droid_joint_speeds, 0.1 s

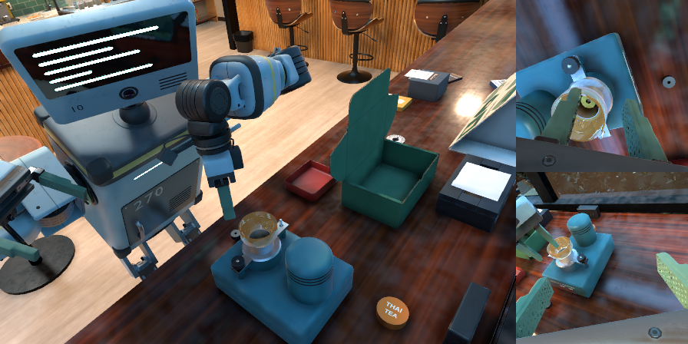R joints 74 84 14 138 -72 75 34, 344 -283 322, 77 48 -42, 51 -86 -6, 110. L joints 143 10 -84 90 -69 92 -42, 440 -38 212, 15 -12 -98, -80 56 -19, 44. Torso joints 425. Base. Camera 846 -325 650, -58 55 -60, 74 66 -12

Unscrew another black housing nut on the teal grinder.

[0.00, -0.01, 0.01, 0.00, 0.00, 0.01, 0.00, 0.00, -0.11, -0.65, -0.09, -1.24, 0.06, 0.45, -0.98, 0.60, 0.000, 0.000, 0.000, 0.00]
